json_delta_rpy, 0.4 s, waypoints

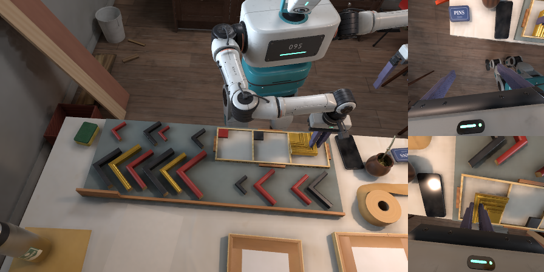R 416 60 56, 1 0 -100, -24 -97 0, 15. L 292 365 212, 0 0 -100, 0 -100 0, 128. Base. Camera 871 -448 975, -52 8 -85, 16 99 -1

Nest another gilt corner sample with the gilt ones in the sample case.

{"right": {"position": {"x": -1.9, "y": -0.4, "z": -0.1}, "rotation": {"roll": -0.1, "pitch": 0.1, "yaw": 0.0}, "grip": 0.22}, "left": {"position": {"x": -0.3, "y": -0.1, "z": 0.2}}}
